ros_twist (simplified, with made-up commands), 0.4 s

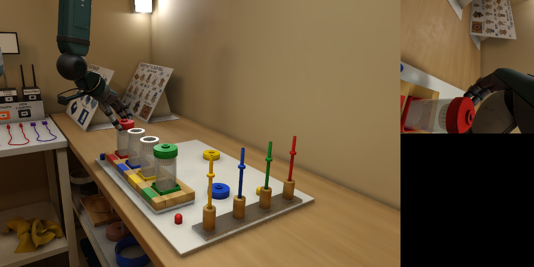R 457 127 153, 41 -30 -86, 60 80 1, 65, tips 15 7 124, 21 87 126, 4 87 125. Base. Camera 137 -797 418, 53 80 -30, 84 -55 2

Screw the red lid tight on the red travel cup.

twist: {linear: {x: -0.003, y: 0.001, z: 0.000}, angular: {x: -0.15, y: -0.19, z: 0.21}}
gripper: {position: 0.065}
thumb: {thumb_x: 0.000, thumb_y: 0.000, thumb_z: 0.000}
index: {index_x: 0.000, index_y: 0.000, index_z: 0.000}
middle: {middle_x: 0.000, middle_y: 0.000, middle_z: 0.000}
cmd_vel: {linear: {x: 0.000, y: 0.000}, angular: {z: 0.000}}
